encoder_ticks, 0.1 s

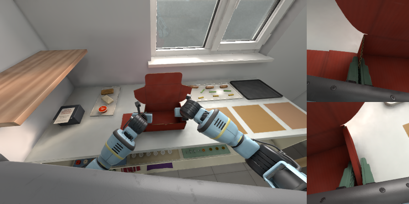R joints 60 26 -59 97 24 -83 51, 558 -140 49, 51 -3 -86, 5 -100 6, 15. L joints 33 8 -36 103 -14 -71 41, 545 98 47, 78 0 -63, 2 -100 2, 2. Torso joints 482. Base. Head 5 46. Camera 137 6 586, 69 6 -72, 9 -100 0
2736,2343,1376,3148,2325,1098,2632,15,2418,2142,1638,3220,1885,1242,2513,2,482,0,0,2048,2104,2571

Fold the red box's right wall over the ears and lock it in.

2744,2331,1370,3137,2315,1077,2638,7,2418,2141,1637,3208,1880,1238,2514,1,482,0,0,2048,2103,2570
